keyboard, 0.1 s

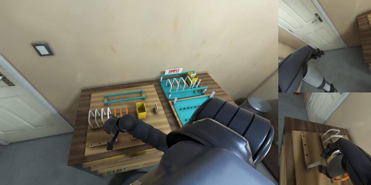R -144 618 246, 0 100 0, -88 0 48, 20, tips 15 29 125, 23 64 125, 7 64 125, -10 40 66, -21 39 59. L -464 329 -31, 0 100 0, 66 0 -75, 96, tips 15 12 123, 21 -106 124, 4 -106 125, -13 -107 122, -28 -104 102. Base. Head -41 49. Camera 758, 0 75 66, 100 0 0

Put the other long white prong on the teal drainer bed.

R> f4 x1
